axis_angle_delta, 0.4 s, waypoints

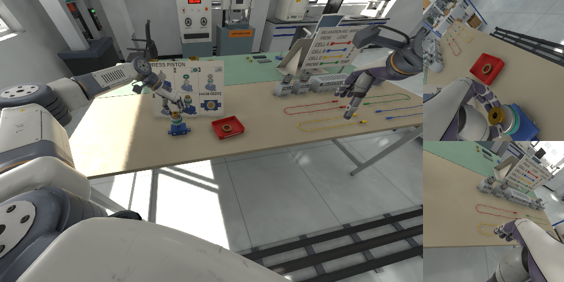R 593 -196 1138, 0 0 -100, 100 0 0, 96, tips 15 -12 123, 21 106 124, 4 106 125, -13 107 122, -28 104 102. L 569 401 947, 0 2 -100, -34 94 1, 23, tips 15 -28 124, 24 -66 125, 6 -66 125, -10 -43 56, -22 -42 51. Head 22 49. Camera 122 29 1373, 61 25 -75, 37 -93 0

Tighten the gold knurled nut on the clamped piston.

right position: 0.0 0.0 -0.1; rotation: 0.40 0.48 -0.78 0.1
left position: 0.2 0.0 0.0; rotation: -0.01 0.01 -1.00 53.8; gripper: 0.9; thumb: 0.1 0.0 0.0; index: 0.0 0.1 0.0; middle: 0.0 0.0 -0.1; ring: 0.0 0.0 0.0; little: 0.1 0.1 0.1
